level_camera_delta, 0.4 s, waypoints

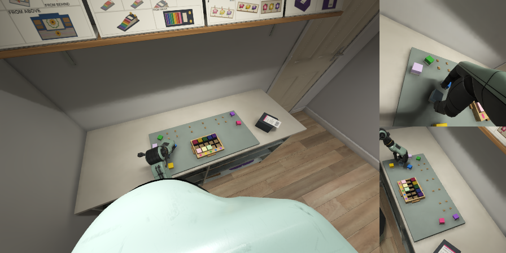R -147 757 367, 1 100 0, 20 0 98, 25, tips 19 26 148, 20 88 150, 8 52 89, -13 48 80. Base. Camera 826, 0 79 61, 100 0 0

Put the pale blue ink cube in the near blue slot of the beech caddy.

R501517500500500500497t500503500i500495500m500500500r500500500 B500500500
